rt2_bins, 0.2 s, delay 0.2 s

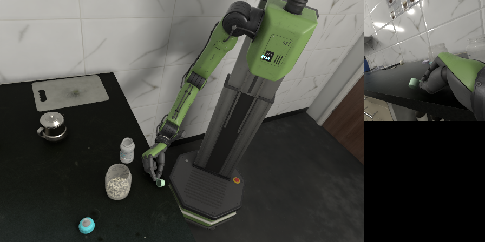R 531 -245 21, 74 46 -49, 67 -60 44, 0, tips 16 42 123, 16 55 125, 7 44 65, -10 42 57. Camera 1062 -133 854, -72 -10 -69, -31 93 19

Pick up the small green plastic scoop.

0 129 128 129 139 143 121 255 128 128 128 128 128 128 128 127 129 128 128 129
